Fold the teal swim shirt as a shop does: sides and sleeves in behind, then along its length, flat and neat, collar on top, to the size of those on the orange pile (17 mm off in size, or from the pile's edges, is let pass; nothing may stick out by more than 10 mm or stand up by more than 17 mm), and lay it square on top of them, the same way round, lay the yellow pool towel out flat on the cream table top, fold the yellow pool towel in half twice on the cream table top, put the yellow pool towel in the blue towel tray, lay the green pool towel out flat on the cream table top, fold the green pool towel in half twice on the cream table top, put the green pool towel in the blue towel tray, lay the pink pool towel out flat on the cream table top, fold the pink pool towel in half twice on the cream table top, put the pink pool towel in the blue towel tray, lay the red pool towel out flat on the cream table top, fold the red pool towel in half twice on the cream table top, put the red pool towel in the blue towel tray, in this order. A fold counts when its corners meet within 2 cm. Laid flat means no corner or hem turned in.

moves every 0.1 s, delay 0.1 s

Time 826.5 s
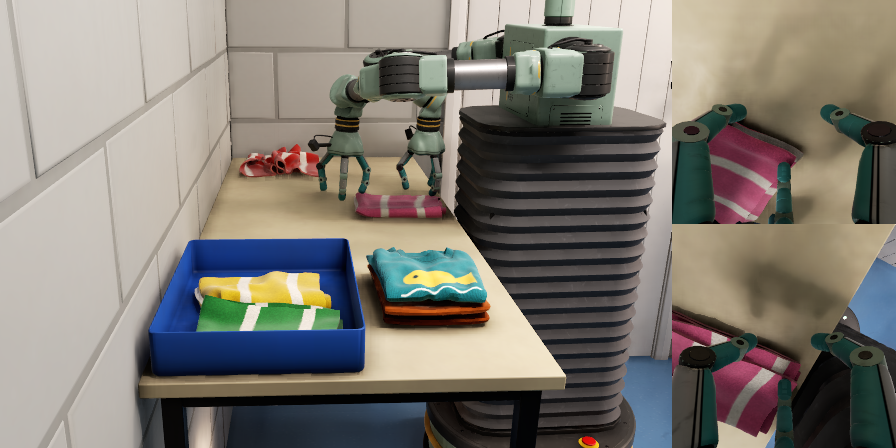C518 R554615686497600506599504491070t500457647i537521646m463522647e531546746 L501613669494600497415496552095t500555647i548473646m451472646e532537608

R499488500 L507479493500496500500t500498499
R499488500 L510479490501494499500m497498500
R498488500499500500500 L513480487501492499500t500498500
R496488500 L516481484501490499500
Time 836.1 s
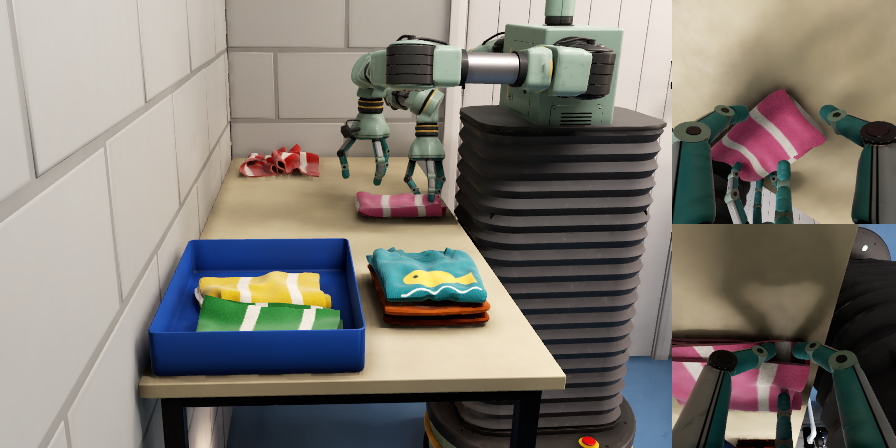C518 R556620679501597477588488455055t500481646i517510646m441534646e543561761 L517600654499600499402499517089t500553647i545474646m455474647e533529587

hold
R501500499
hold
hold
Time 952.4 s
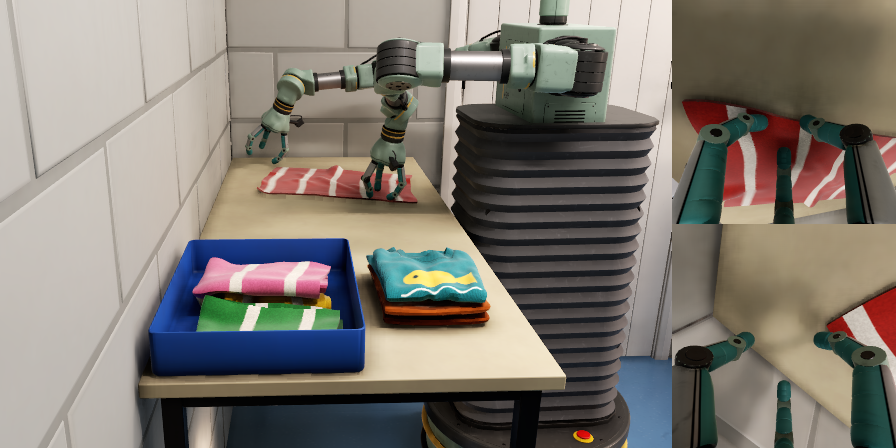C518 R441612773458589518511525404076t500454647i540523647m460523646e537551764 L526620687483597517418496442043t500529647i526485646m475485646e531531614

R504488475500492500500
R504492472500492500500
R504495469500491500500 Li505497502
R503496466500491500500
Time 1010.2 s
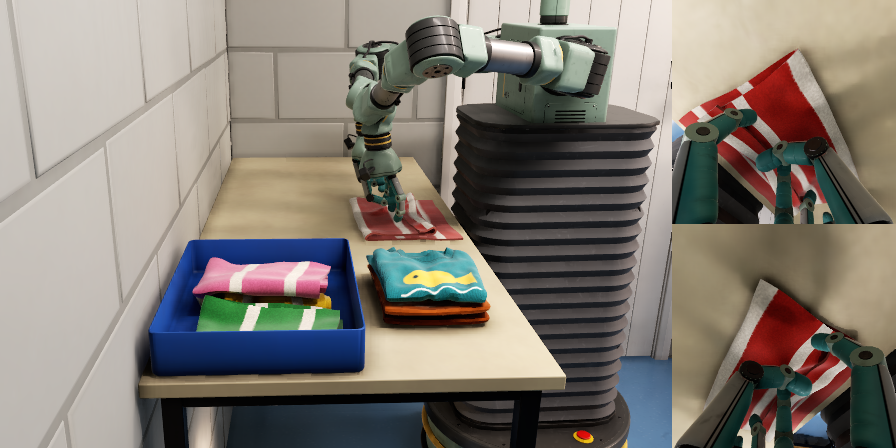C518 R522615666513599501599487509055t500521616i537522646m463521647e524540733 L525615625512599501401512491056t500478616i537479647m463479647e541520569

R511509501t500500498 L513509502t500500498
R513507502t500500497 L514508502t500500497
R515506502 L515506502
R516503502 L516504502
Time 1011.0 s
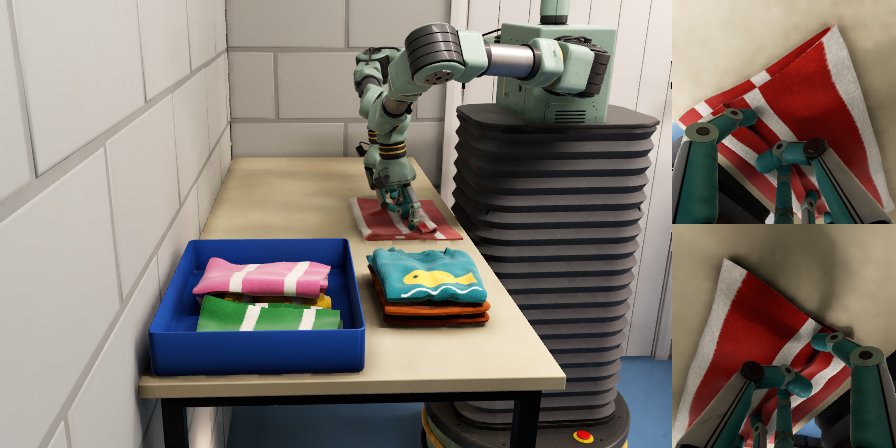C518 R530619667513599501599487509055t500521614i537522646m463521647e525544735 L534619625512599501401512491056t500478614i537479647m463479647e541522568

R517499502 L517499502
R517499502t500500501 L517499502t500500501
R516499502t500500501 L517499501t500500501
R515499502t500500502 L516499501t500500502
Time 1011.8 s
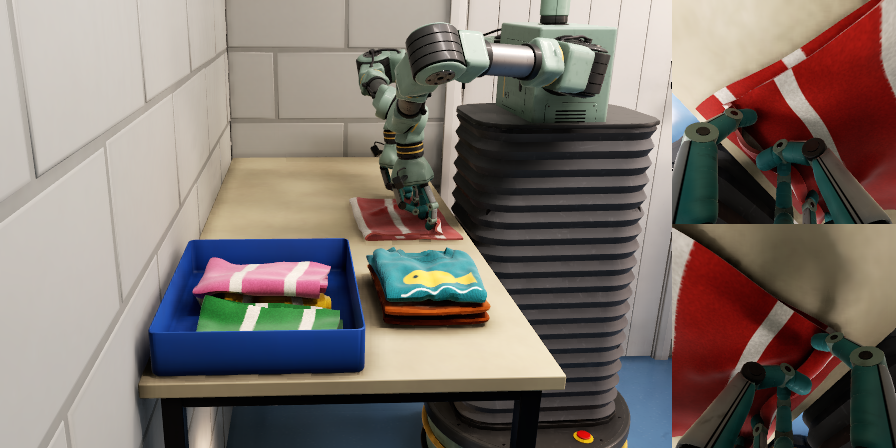C518 R539619668513599501599487509055t500521617i537522646m463521647e525546735 L543619626512599501401512491056t500478617i537479647m463479647e542522567

R510499501 L510498501
L507499501
hold
hold
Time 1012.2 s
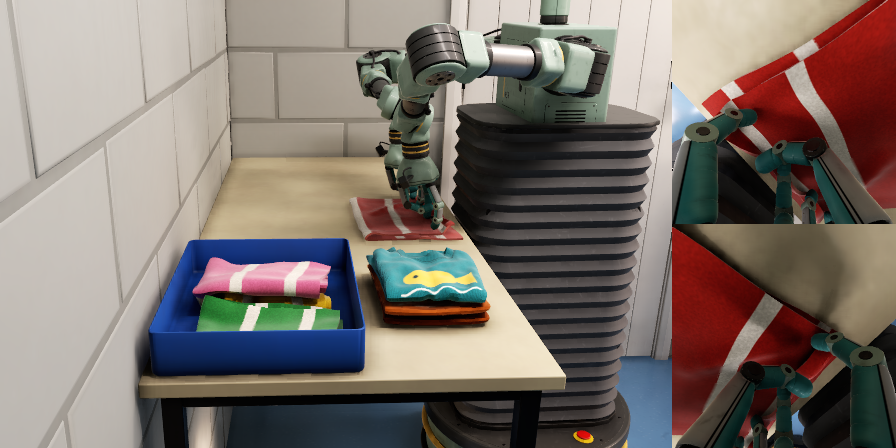C518 R542619668513599501599487509056t500521614i537522646m463521647e525546735 L546619626512599501401512491056t500478614i537479647m463479647e542523567

hold
Rt500500501 Lt500500501
hold
R502498501t500500501 Lt500500501
R503498501t500500501 Lt500500502
R505498501t500500502
R506499501t500500502 Lt500500502
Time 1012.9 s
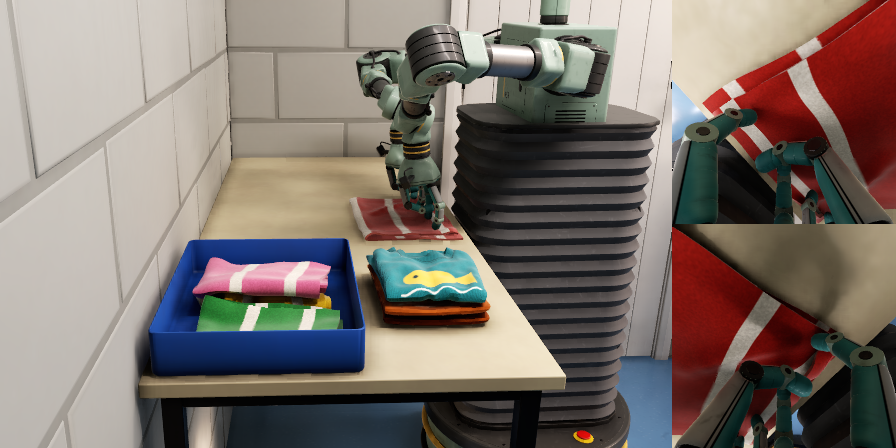C518 R543619668513599501599487509056t500522615i537522646m463521647e525547735 L547619627512599501401512491056t500478615i537479647m463479647e542523567

R508499501
R509499501t500500498 Lt500500498
R510499501t500500497 Lt500500497
R511499501
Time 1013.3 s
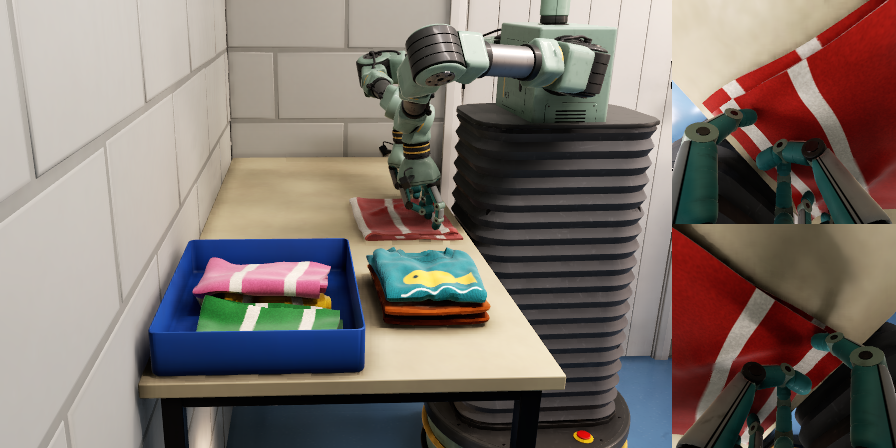C518 R545619669513599501599487509056t500521616i537522646m463521647e525547735 L547619627512599501401512491056t500478617i537479647m463479647e542523567

R511499501
R511498501
R511496502
R511495502
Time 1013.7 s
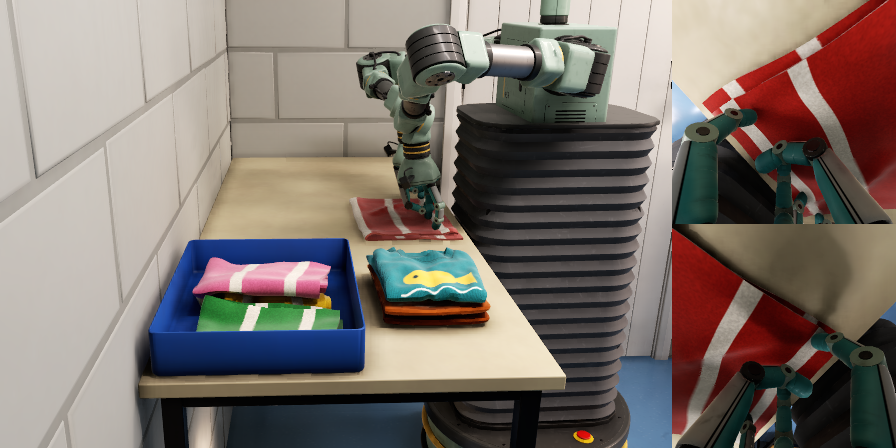C518 R548619669513599501599487509056t500521614i537522646m463521647e525548735 L547619627512599501401512491056t500478614i537479647m463479647e542523567

R511494501t500500501
R511496501 Lt500500501
R511497501t500500501
R510499501t500500501 Lt500500502
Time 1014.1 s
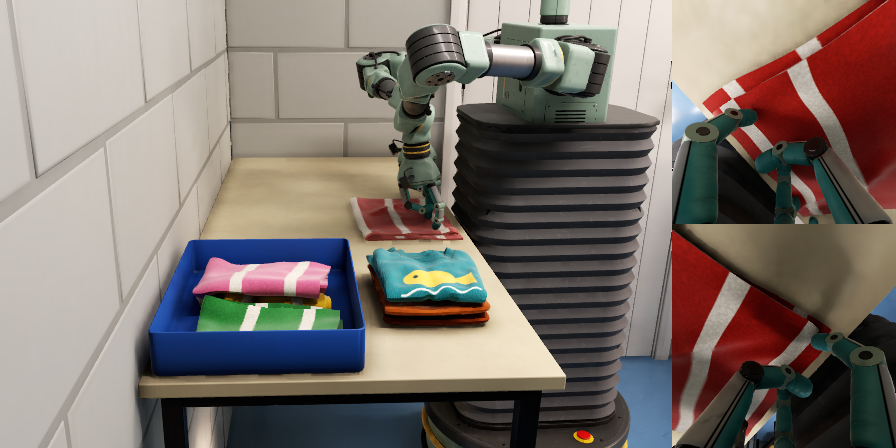C518 R551618669513599501599487509056t500522614i537522646m463521647e525547735 L547619627512599501401512491056t500478614i537479647m463479647e542523567

R510501501t500500502
R509503501t500500502 Lt500500502
R508504501
R507504501t500500498 Lt500500498
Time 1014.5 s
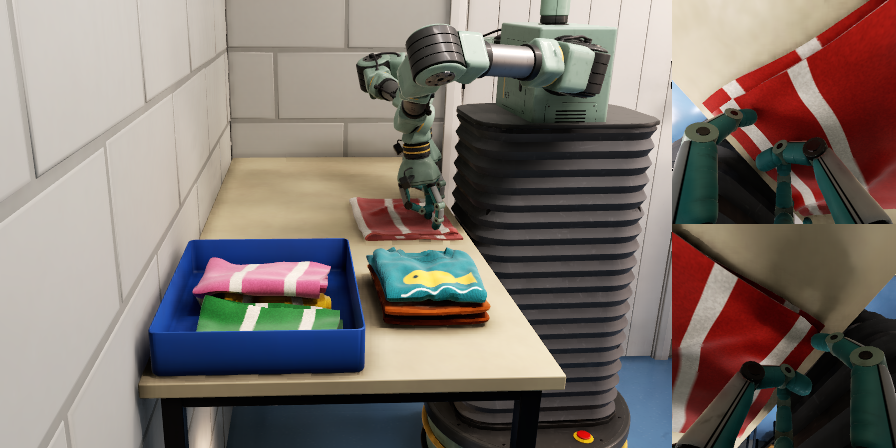C518 R554618669513599501599487509056t500521616i537522646m463521647e525548734 L547619627512599501401512491056t500478616i537479647m463479647e542523567

R506503501t500500497 Lt500500497
hold
hold
hold
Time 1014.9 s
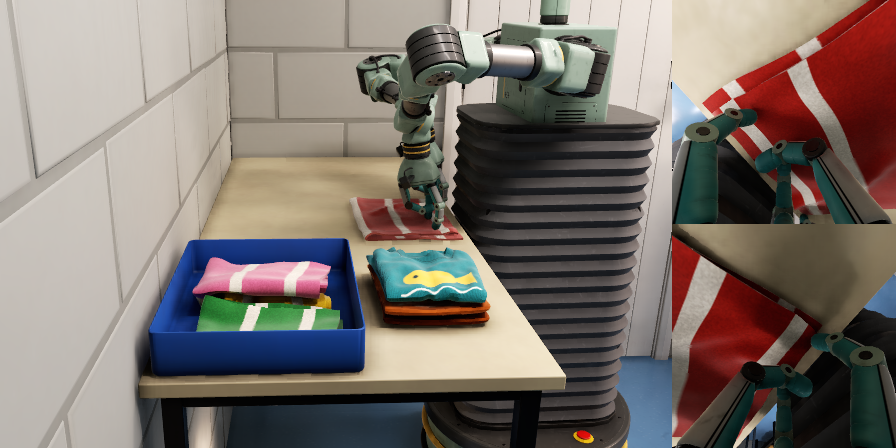C518 R555620669513599501599487509056t500522614i537522646m463521647e525550734 L547619627512599501401512491056t500478614i537479647m463479647e542523567

hold
L504496499
Rt500500501 L507495499t500500501
L512494498
Rt500500501 L516494497t500500501
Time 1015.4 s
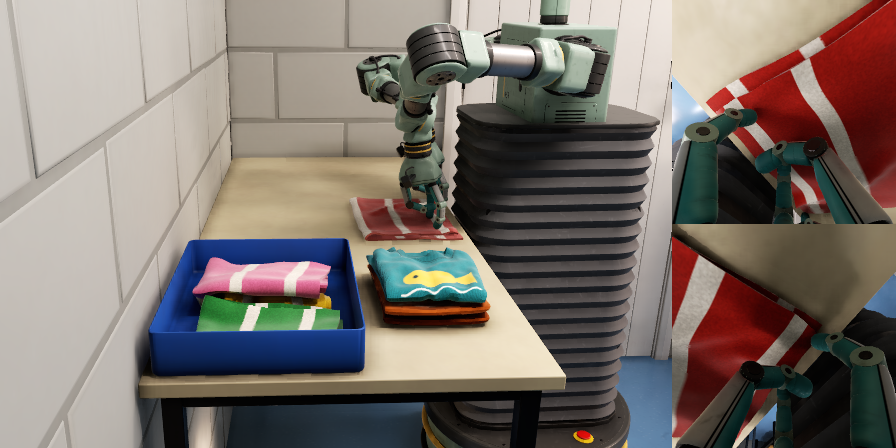C518 R556620669513599501599487509056t500522614i537522646m463521647e525550734 L548619626512599501401512491056t500478614i537479647m463479647e542523567

Rt500500501 L520496496t500500502
Rt500500502 L521499495
Rt500500502 L517503497t500500502
L511506498
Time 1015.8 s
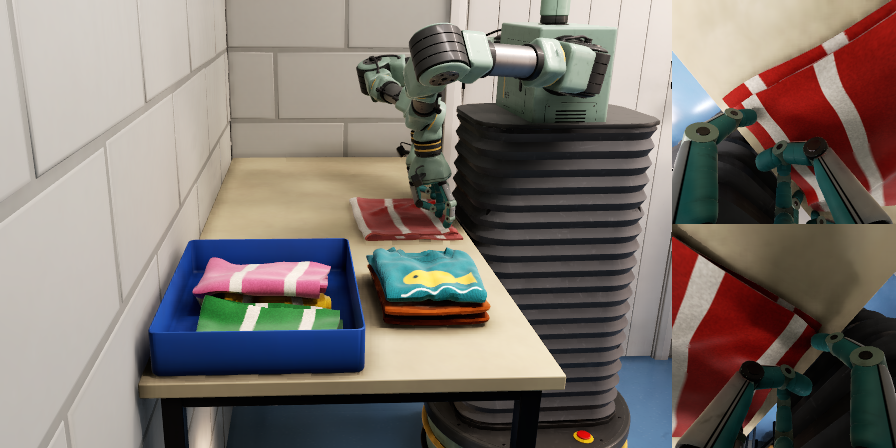C518 R556620669513599501599487509056t500522616i537522646m463521647e525550734 L553618625512599501401512491056t500478617i537479647m463479647e543523565

Rt500500498 L505506500t500500498
Rt500500497 Lt500500497
L502501500
L504500500
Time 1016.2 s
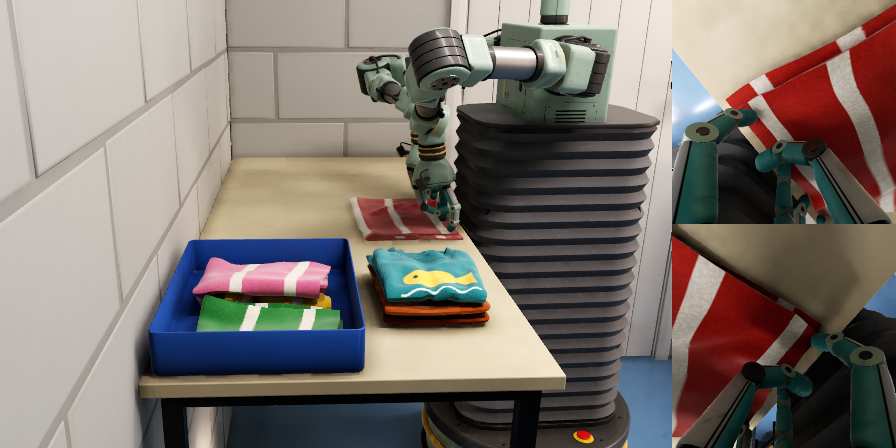C518 R555620669513599501599487509056t500522614i537522646m463521647e525550734 L555620624512599501401512491056t500478615i537479647m463479647e543525565

L505499499
L506499499
hold
Rt500500501 L503500500
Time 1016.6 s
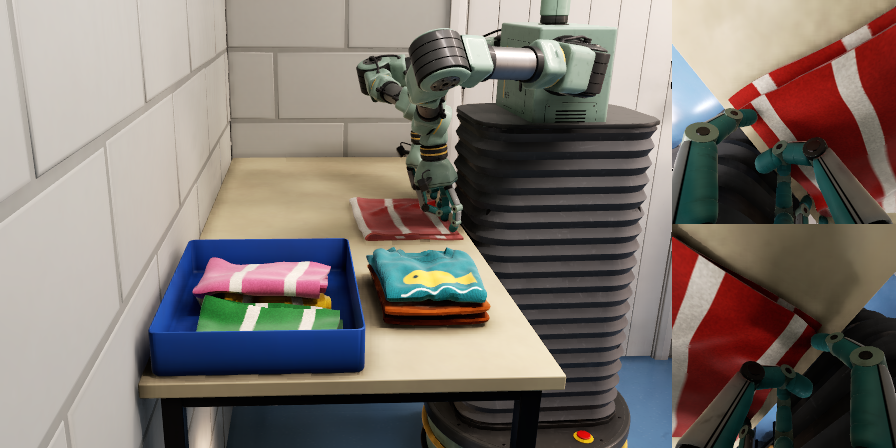C518 R556620669513599501599487509056t500522614i537522646m463521647e525550734 L556620624512599501401512491056t500478614i537479647m463479647e543525564

L502500500t500500501
Rt500500501
Rt500500501 Lt500500502
Rt500500502
Rt500500502 Lt500501502
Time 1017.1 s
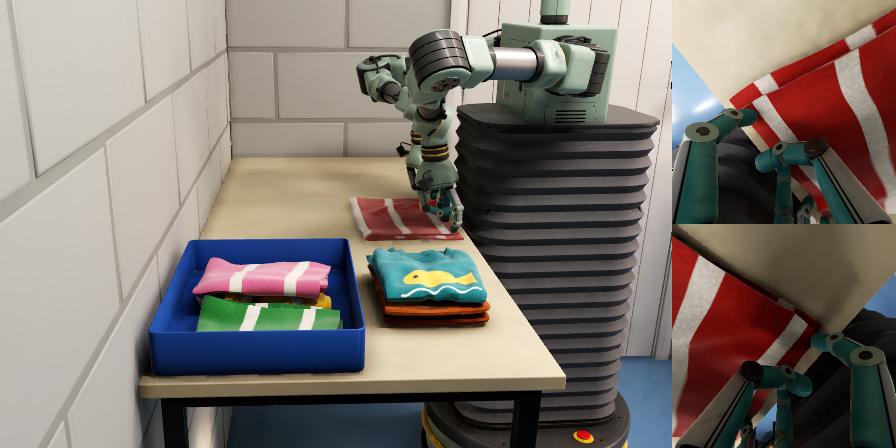C518 R556620669513599501599487509056t500522615i537522646m463521647e525550734 L556620624512599501401513491056t500478616i537479647m463479647e543525564

hold
Rt500500498 Lt500500498
Rt500500497 L501500500t500500497
L501502500
hold
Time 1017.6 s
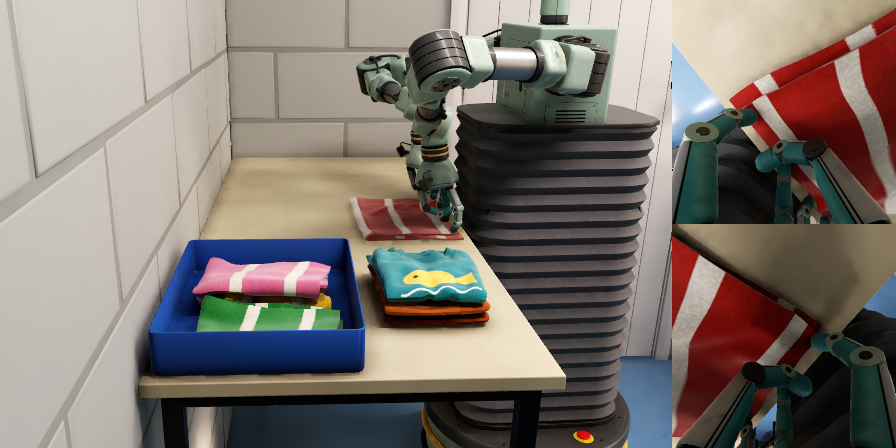C518 R556620669513599501599487509056t500522615i537522646m463521647e525550734 L556620624512599501401512491056t500478615i537479647m463479647e543525564

L501502501
hold
hold
Rt500500501
Lt500500501
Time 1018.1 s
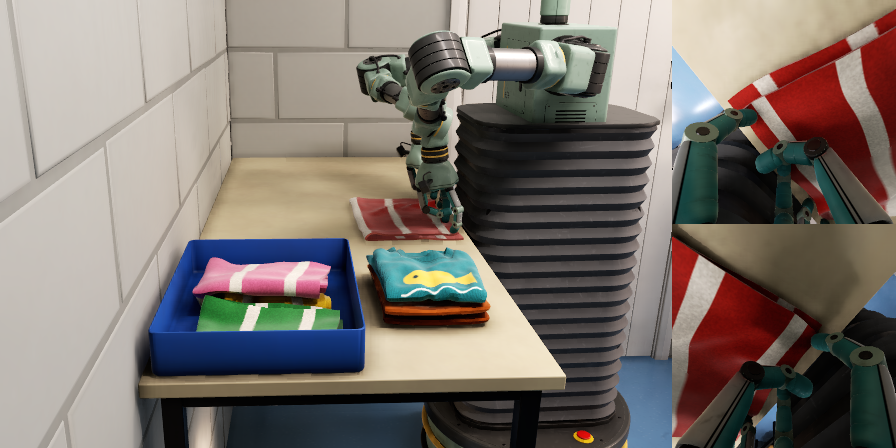C518 R556620669513599501599487509056t500522615i537522646m463521647e525550734 L556621624513599501401513491056t500479615i537479647m463479646e543526564

Rt500500501
Rt500500501 Lt500500502
Rt500500502 Lt500500502
R498498500 L501500500t500500502
R495497500
R491497501t500500498 Lt500500498
R488498503t500500497 Lt500500497
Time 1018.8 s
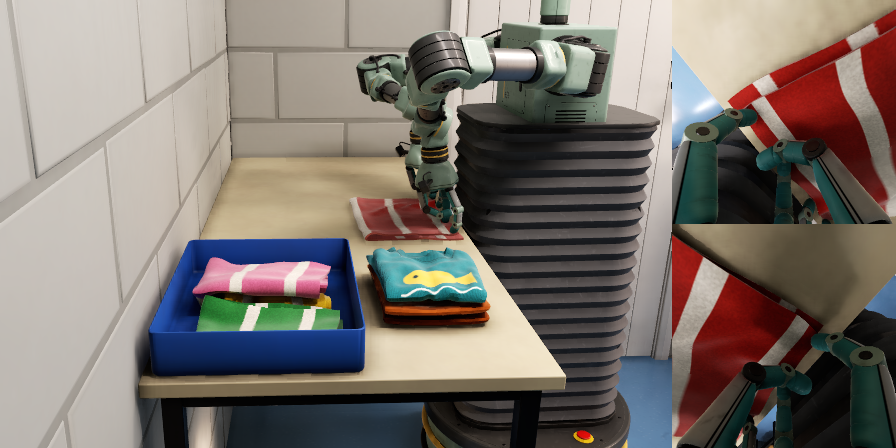C518 R555620669513599501599487509056t500522617i537522646m463521647e525550734 L556621624513599501401513491056t500479617i537479647m463479646e543526564

R488500507
R489501511
R493501516
R495500520
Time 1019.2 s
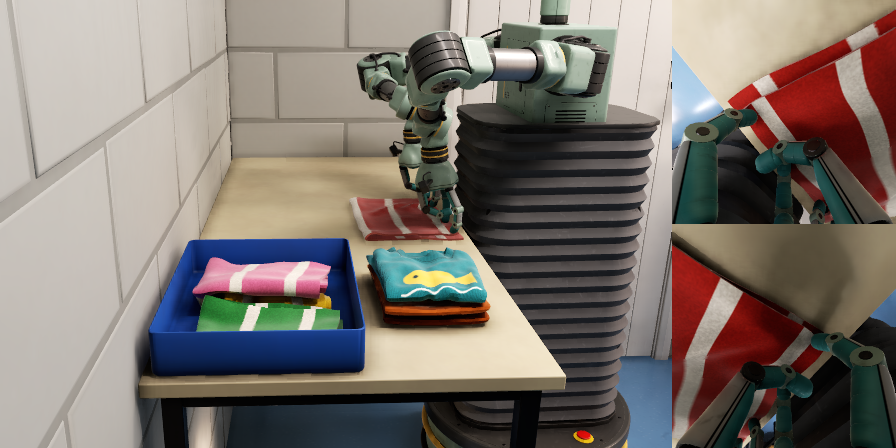C518 R551620671513599501599487509056t500522614i537522646m463521647e526549736 L556621624513599501401513491056t500479614i537479647m463478646e543526564

R497500524
R499500525t500500501
R500500526 Lt500500501
R500499525t500500501
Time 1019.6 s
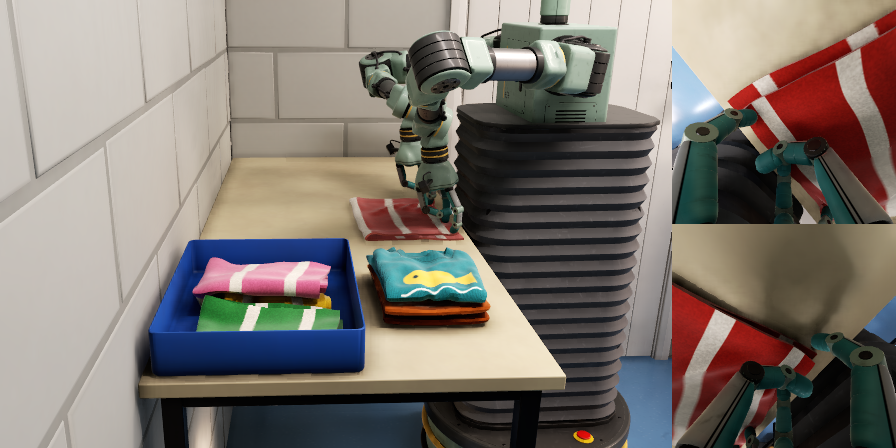C518 R549620679513599501599487509057t500522614i537522646m462522647e527548744 L556621624513599501401513491056t500479614i537479647m463478646e543526564

R500499523t500500502 Lt500500502
R499498520 L501499500
R498495516t500500502 Lt500500502
R497491513 L501500500
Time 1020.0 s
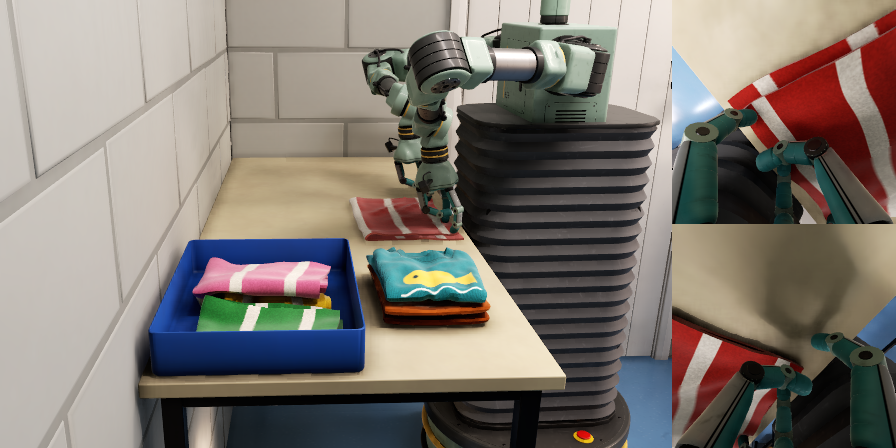C518 R549620686513599501599487509056t500522616i537522646m462522647e530547752 L556621624513599501401513491056t500479616i537479647m463478646e543526564

R494484508t500500498 Lt500500498
R493479504t500500497 Lt500500497
R494481500 L501499500
hold
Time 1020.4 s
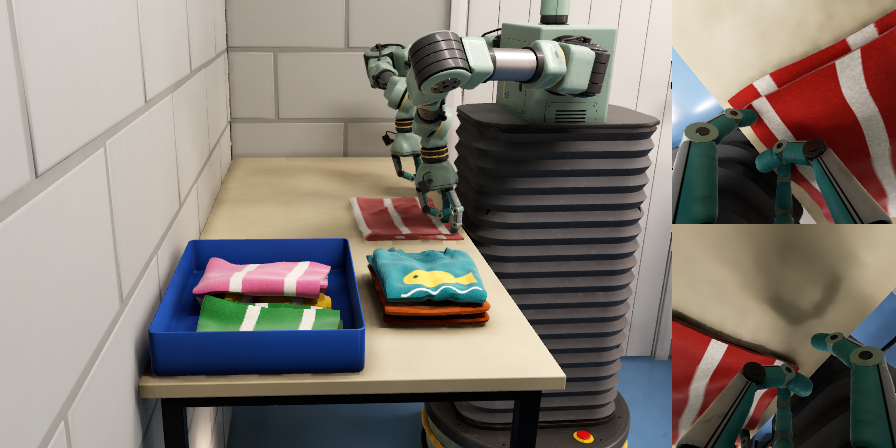C518 R547615688513599501599487509056t500522615i537522646m462521647e531543755 L556621624513599501401513491056t500479614i537478647m463478646e543526564

L501500500
hold
hold
Rt500500501
Rt500486516i487493500m514493500 L501499500t500514516i486508500m514508500
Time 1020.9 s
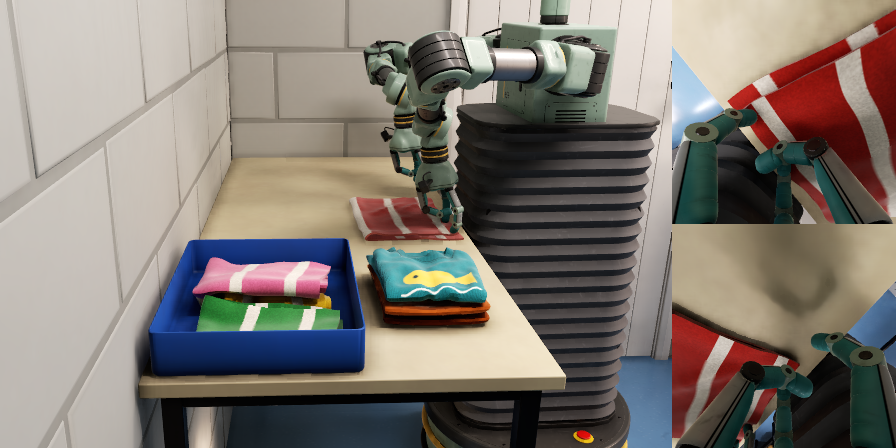C518 R546614688513599501599487509056t500522614i537522646m462521647e531541755 L556621624513599501401513491056t500479614i537478647m463478646e543526564

R501497499500497501500t500450531i493496500m508496500 L501496500t500549532i490506500m511506500
R501494498499495502500t500450528 L501493500t500550529i489506500m511506500
R500492496499492502500t500465516 L500491500t500535516i494504499m506503499
R500490495498490503500t500482504 L500488500t500528506i491505498m508505498
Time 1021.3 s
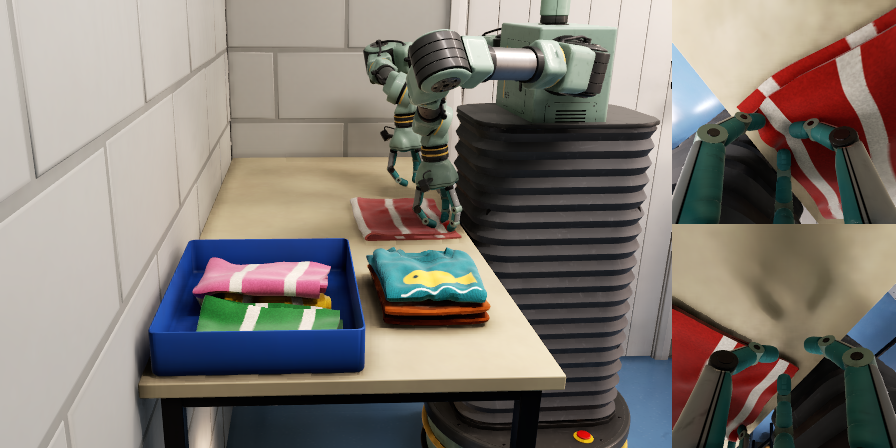C518 R546613688512599501599488512045t500478644i530517646m470517647e530541755 L556620624513599501401513491041t500522644i527484647m473484647e543525564

R500490494498488503500 L500487500t500529504i478513489m522513489
R501491493498487503500t500495500 L500486500t500507501i466520478m534520478
R501492493499486503500t500497500 L499487500t500476490i457525468m543525468
R501492492499485503500 L498487500500500501500t500488498i522487509m478487509
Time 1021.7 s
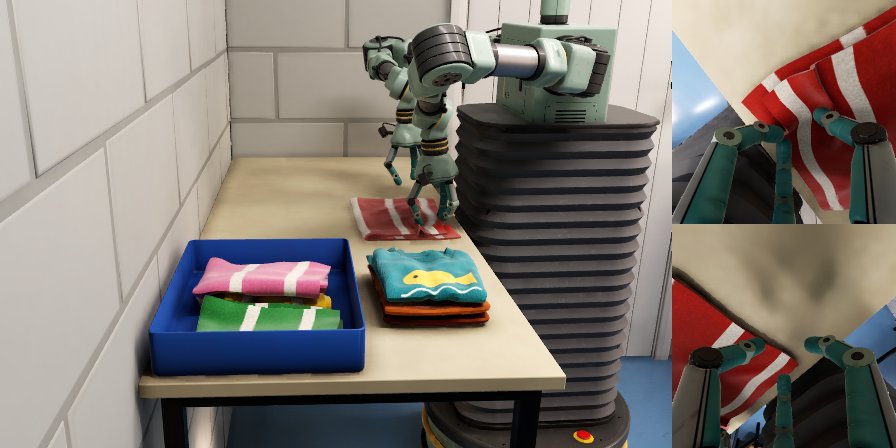C518 R546610686509600501597491525052t500467646i530518646m470517647e530538753 L556616624512599501401512491020t500543648i505499636m495499636e544523563

R501493491499483503500 L497488499500499501500i526482512m474482512
R502493490498482503500 L496489499500498502500i525478510m474481510
R502493490498481503500 L495489498500497502500i514489503m486490503
R502494490499480503500 L494489497499495503500t500500499
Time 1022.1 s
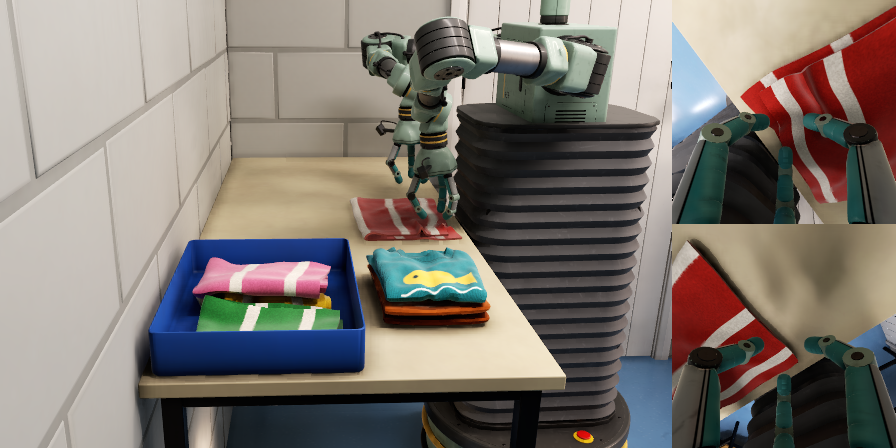C518 R546608683505600501591495542053t500466646i530518646m470517647e528535750 L555613624511599501401511490048t500534647i527486647m472487646e545520562

R502494489499479503500 L492489496499494503500
R502494488499478503500 L491489495499492504500t500501500
R502495487499477502500 L489489494499491504500
R502495486499477502500 L488490494499490505500e506491494
